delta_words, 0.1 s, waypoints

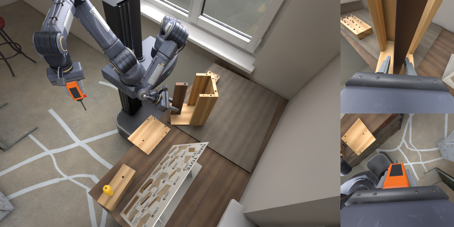R -329 616 478, 0 100 0, -92 0 -38, 42. L 113 863 597, 84 54 4, 5 0 -100, 38. Base. Camera 970, 8 84 53, 100 -9 0

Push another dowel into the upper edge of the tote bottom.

R up 1 close 10 L left 45 up 28 away 1 tipright 1 B500500500
